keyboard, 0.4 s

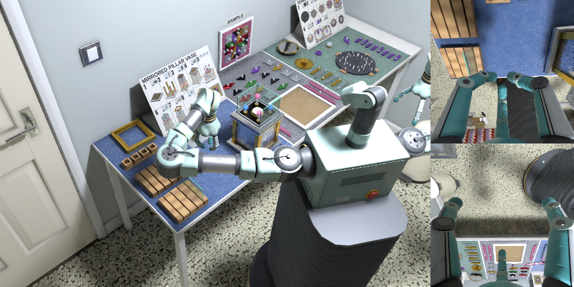R 829 1074 1206, 0 100 0, -98 0 -21, 142, tips 0 -82 147, 71 41 147, -71 41 147. L -21 1144 1066, -1 100 2, 34 -2 94, 21, tips 0 19 147, 16 -10 146, -16 -9 146. Base. Camera 1329, 0 73 68, 100 -1 0

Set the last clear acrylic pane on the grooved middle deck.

L> a41 f44 s60 k1 e18
